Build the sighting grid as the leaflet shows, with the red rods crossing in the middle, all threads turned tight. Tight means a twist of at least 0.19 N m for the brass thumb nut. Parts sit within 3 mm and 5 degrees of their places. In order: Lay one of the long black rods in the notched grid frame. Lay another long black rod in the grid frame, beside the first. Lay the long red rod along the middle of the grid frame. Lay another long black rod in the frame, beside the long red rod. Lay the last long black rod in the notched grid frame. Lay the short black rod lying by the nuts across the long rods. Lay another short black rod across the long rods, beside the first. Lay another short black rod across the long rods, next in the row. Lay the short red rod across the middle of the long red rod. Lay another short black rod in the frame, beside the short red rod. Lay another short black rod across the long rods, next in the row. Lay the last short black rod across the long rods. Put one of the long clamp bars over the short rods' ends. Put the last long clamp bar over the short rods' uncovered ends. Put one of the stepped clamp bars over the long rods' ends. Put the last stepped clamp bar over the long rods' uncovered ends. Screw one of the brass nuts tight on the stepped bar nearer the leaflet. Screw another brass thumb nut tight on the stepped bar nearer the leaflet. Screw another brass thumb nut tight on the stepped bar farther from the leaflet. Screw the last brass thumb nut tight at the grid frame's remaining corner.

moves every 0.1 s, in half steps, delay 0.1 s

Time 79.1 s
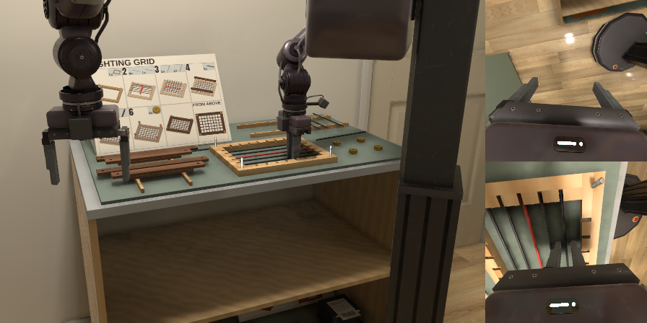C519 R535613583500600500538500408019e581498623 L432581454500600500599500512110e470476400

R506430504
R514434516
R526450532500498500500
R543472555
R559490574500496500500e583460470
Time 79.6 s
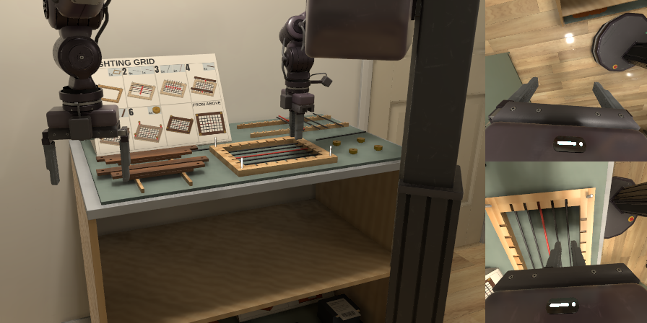C519 R538598586500600500539500408019e592489621 L432581453500600500599500512110e470476400

R567498581500496500500e582464464
R567498581500496500500e567472464
R565498582
R565502582500498500500
R565500582500496500500
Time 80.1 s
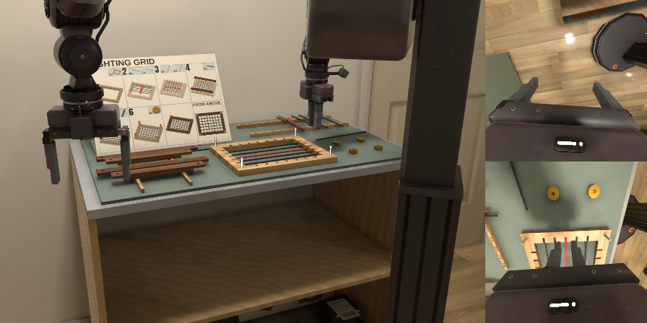C519 R555597608500600500542500409019e612479612 L433580454500600500599500512110e470476400

R565498582502496499500
R566498584502496499500
R567500581e516494486
R564498580501496502500
R562500579
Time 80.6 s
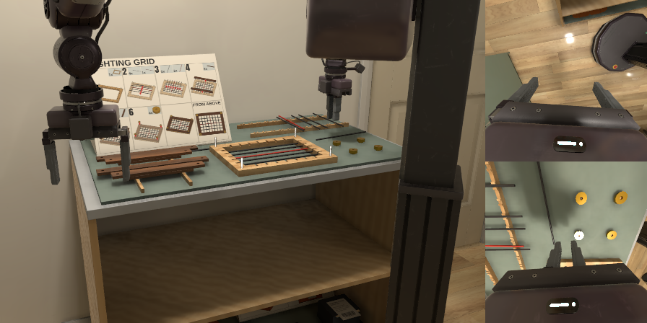C519 R572597631500600500545500411019e618474606 L432581454500600500599500512110e470477400

R554506568502498499500
R542512551
R524518528500498500500
R511520510
R503514501
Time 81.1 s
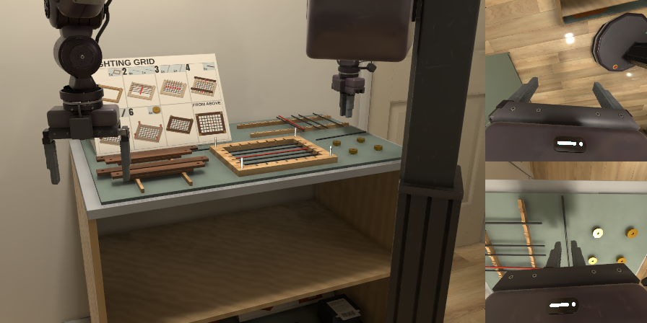C519 R585600647500600500547500412019e617475607 L432580454500600500599500512110e470477400

R501504497
R501500497
hold
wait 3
R500498496
hold
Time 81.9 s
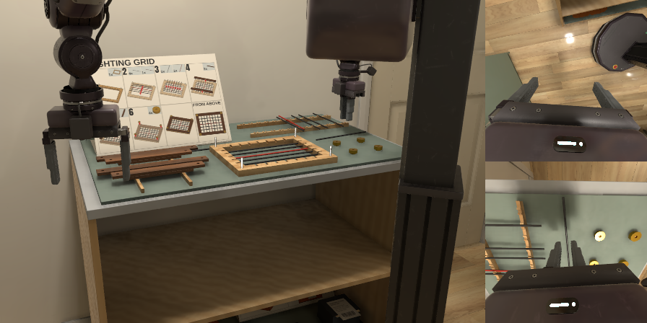C519 R585602648500600500547500412019e615475608 L432580454500600500599500512110e470477400

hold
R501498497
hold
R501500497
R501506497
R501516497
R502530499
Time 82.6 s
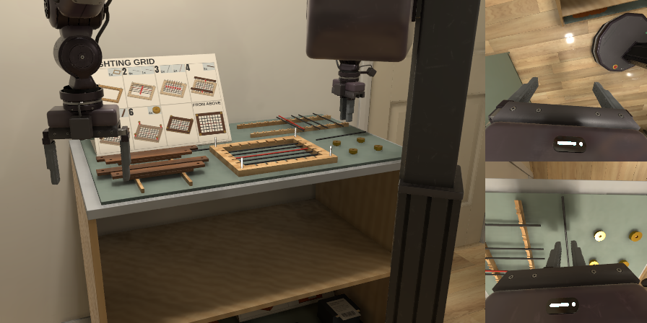C519 R585603648500600500547500412019e615476609 L432580454500600500599500512110e470477400

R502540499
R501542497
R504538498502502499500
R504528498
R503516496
